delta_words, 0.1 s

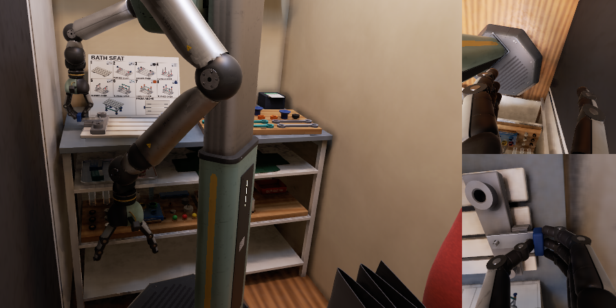R -590 434 1511, 0 100 -2, -98 0 -21, 11, tips 0 -15 144, 23 14 146, 0 14 146, -23 14 146. L -247 630 888, -1 100 -2, -89 -1 -46, 126, tips 0 76 145, 23 -74 147, 0 -74 147, -23 -74 147. Base. Camera 1301, 2 35 94, 100 -6 0

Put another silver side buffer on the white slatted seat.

R down 5 close 11t500520490i500489496m500489496r500488495 L right 0 B500500500
